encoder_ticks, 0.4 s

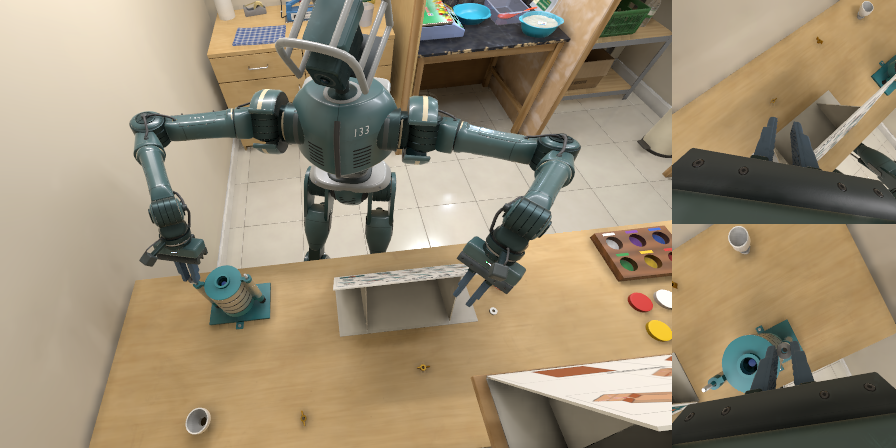R joints 114 71 -112 109 -96 72 39, 486 -353 223, 34 -1 -94, 0 -100 1, 19. L joints 109 74 -91 105 -78 76 -5, 486 326 319, 39 -29 -87, -60 -80 0, 20. Torso joints 414. Base. Camera 775 129 983, -55 -13 -83, -16 99 -6
3339,2852,768,3290,958,2865,2496,19,3283,2892,1009,3240,1160,2910,1992,20,414,0,0,2048

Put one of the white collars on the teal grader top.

3331,2853,766,3292,951,2857,2499,0,3283,2892,1009,3240,1160,2910,1992,20,414,0,0,2048
